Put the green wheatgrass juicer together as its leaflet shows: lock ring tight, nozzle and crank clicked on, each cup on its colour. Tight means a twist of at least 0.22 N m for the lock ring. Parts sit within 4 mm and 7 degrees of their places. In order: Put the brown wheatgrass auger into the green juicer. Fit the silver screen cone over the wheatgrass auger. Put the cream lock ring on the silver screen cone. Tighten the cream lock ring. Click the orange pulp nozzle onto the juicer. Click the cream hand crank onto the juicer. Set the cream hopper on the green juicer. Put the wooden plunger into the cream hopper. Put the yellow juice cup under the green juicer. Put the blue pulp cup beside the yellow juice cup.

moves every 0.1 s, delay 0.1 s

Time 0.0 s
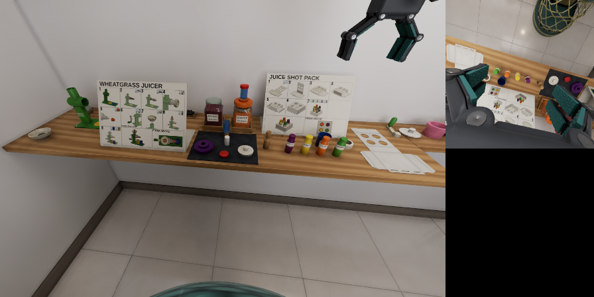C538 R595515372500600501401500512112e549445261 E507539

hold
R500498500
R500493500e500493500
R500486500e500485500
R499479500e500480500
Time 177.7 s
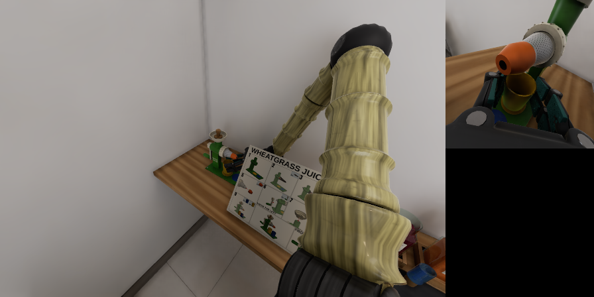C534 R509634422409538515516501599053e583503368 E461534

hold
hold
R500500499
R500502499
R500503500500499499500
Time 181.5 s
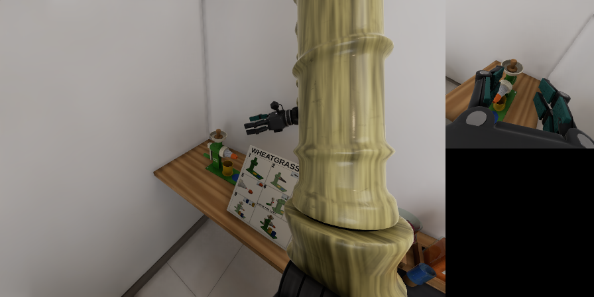C534 R533577423416539537541501591070e537463338 E461534

hold
hold
hold
R499499499
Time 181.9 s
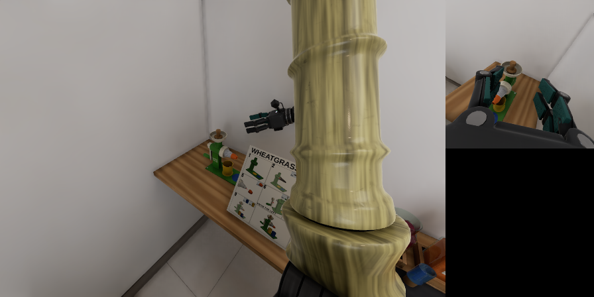C534 R533576423416538537541501591070e534463338 E461534

hold
R499500499
hold
hold
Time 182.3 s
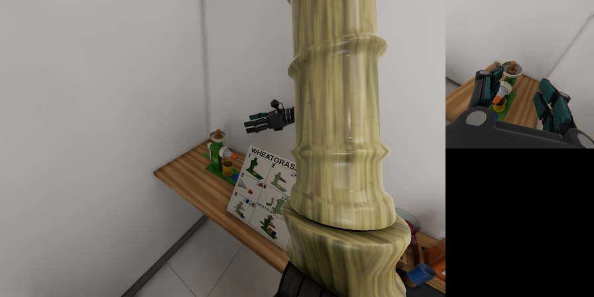C534 R533576423415538537541501591070e534463338 E461534

hold
B499500499
B494500494
B484500483
B472501471
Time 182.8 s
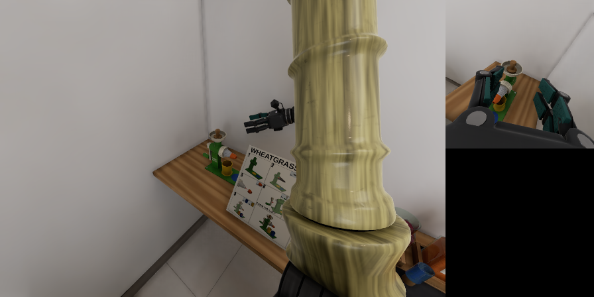C534 R533576423416538537541501591070e535463337 E461534

R504497496 B461501461
B452502453
R501498497 B445503444
B440503440
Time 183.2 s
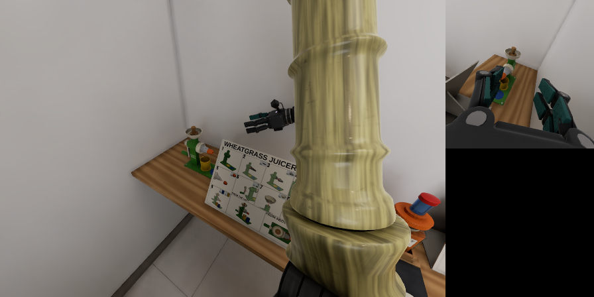C534 R533576423415538537541501591070e534463337 E461534

B437504438
R500498498 B437504437
B439503440
B443503445
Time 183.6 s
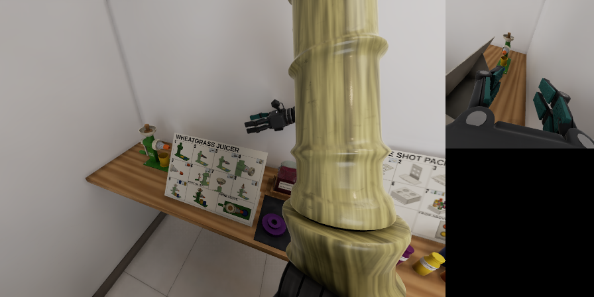C534 R533576423415538537541501591070e534463338 E461534

B449502450
R498500500 B458502459
B468501468
R496501501 B480501481
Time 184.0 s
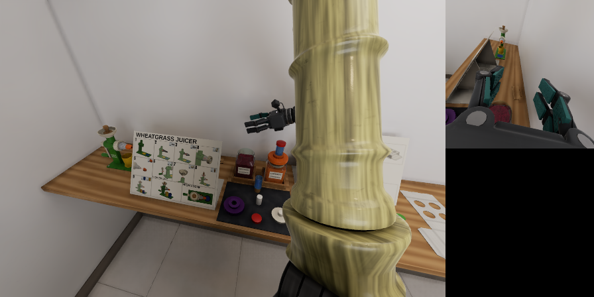C534 R533576423415538537541501591070e534463338 E461534

hold
R495501502
hold
hold
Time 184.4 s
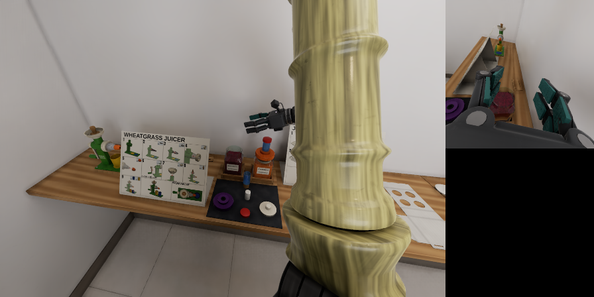C534 R533576423415538537541501591070e535463337 E461534

hold
R504496497497500499500 B500500500
R508494496494501497514
R517489492490501495500
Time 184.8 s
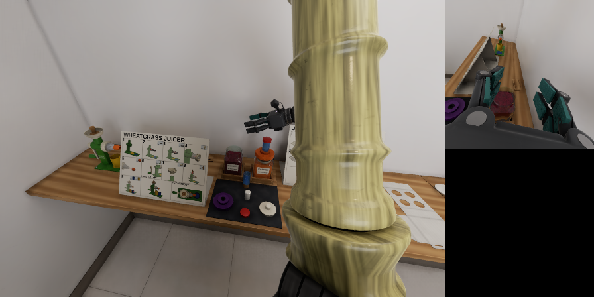C534 R533576423416539537541502591070e534463337 E461534

R523485487486502493500e481495490
R527487486485502492500e479497492
R527493487485502491500e482501497
R530499486484503491500e484504503
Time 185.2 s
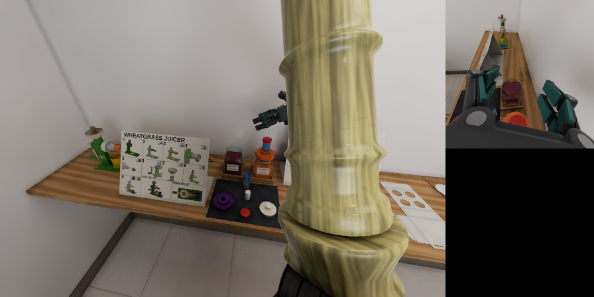C534 R543570418421553530544515588084e527461333 E461534

R532504485484504491500e485507508
R533508485485504490500e487509511
R533510484486504490500e488511514
R535510484486504489500e488513516
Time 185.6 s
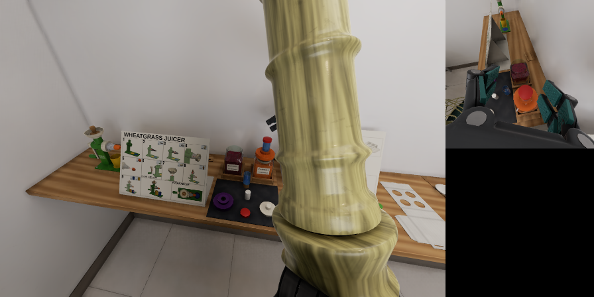C534 R557572412431570520552528580084e521463335 E461534

R537512484486505489500e489514518
R538513483487505488500e491516520
R539514482487505488500e491518521
R540515482488506487500e492520523
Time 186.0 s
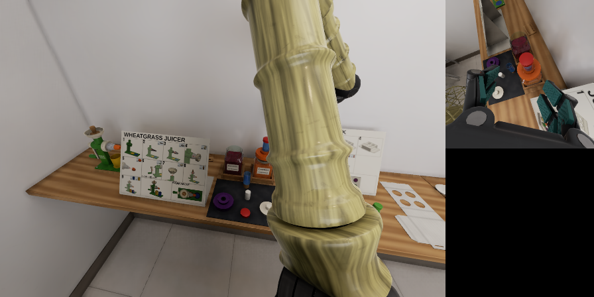C534 R575577403446584508564535568084e516471345 E461534

R541516482488506487500e493521524
R542517482489506487500e496523526
R543519482489506486500
R544520482490506486500
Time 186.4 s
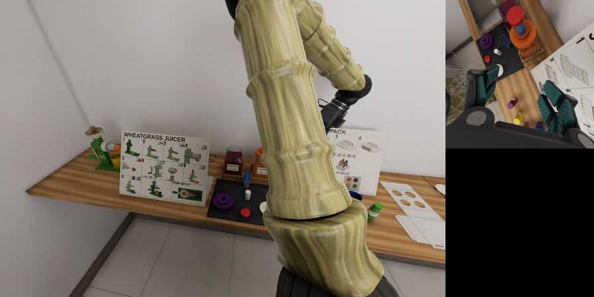C534 R591583397461592498575533557084e515478353 E461534

R544520482491505486500
R545521482492505485500e500531528
R544524483493506485500e501535529
R542527485493505486500
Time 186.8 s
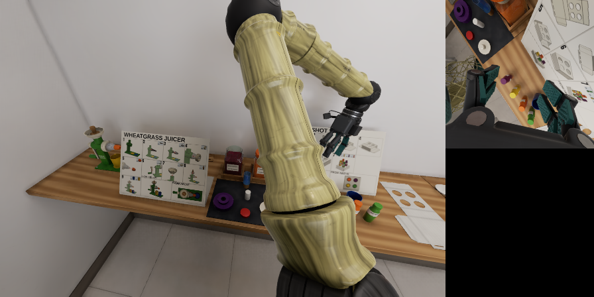C534 R611592389480597488586524546084e516489364 E461534

R540530485494505486500
R539533485495505487500
R535535487496504488500
R530536488497503489500e509533521
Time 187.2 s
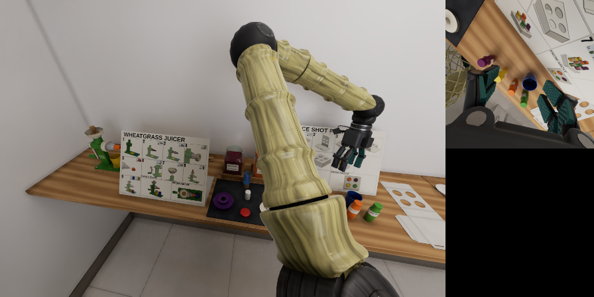C534 R629605382497598480592510537084e520503375 E461534

R524535489498502491500e509530518
R515529491499501495500e509521512
R506522492
R502513495
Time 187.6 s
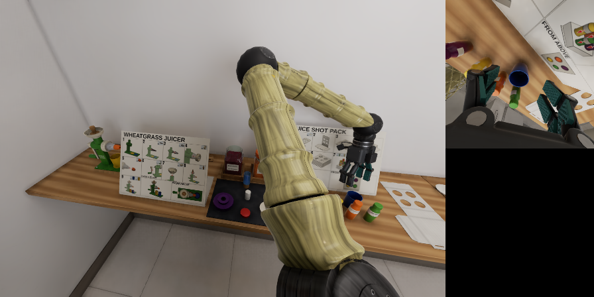C534 R639620378508597476594501533084e525515383 E461534

hold
R499500499
hold
hold
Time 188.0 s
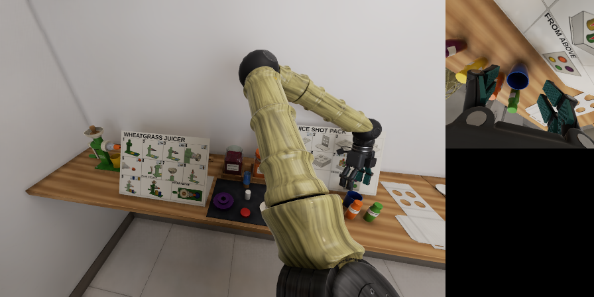C534 R640623377508597476594500533084e526516384 E461534

R500502499
R500506498
R500511497
R500515496
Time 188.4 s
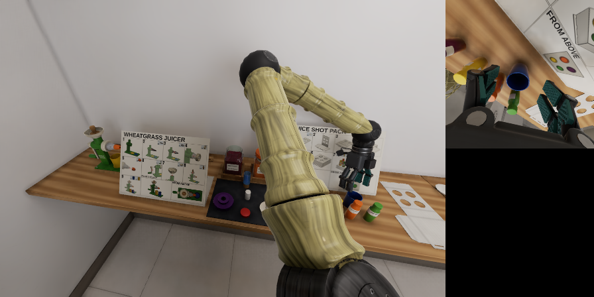C534 R640626377508597476594500534084e527517384 E461534

R500519495500500499500
R500520495
R501515496
R500510497
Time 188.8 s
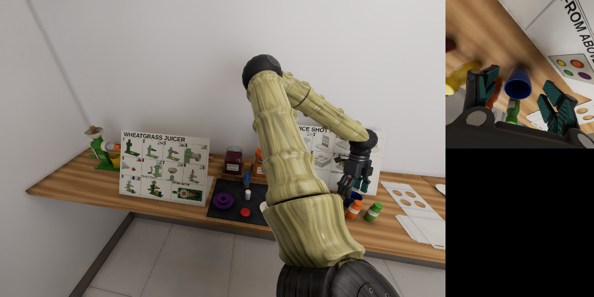C534 R640633375509597476594500533084e529519385 E461534

hold
R500500499
hold
R500500500500500500460
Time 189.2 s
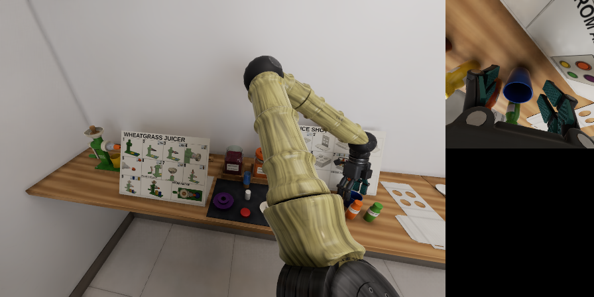C534 R641635375509597476594500534084e530520386 E461534

R499500500500500500460
R499499499500500500460
R500499499500500500460
R500500499500500500490
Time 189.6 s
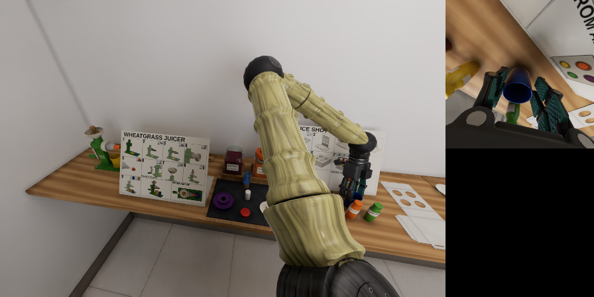C534 R640635375509597476594500534054e530520386 E461534

R500500500500500500490
R499499500500500500490
hold
hold
hold
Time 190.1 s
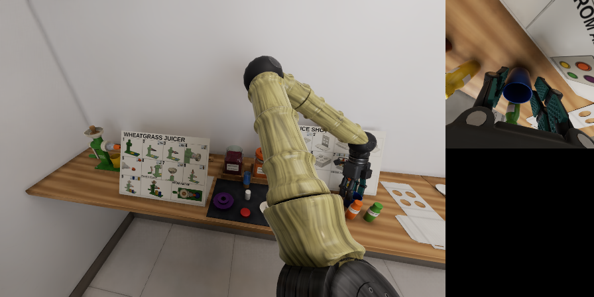C534 R640635375509597476594500534054e530520386 E461534

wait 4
R501499499
hold
hold
hold
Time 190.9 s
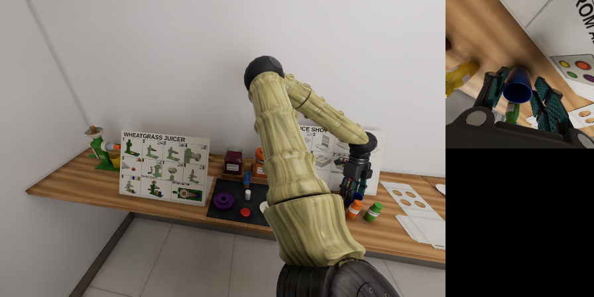C534 R641635375509597476594500534054e531520386 E461534

R499496500
R499491500
R499483499e493495498
R499475500e491492496
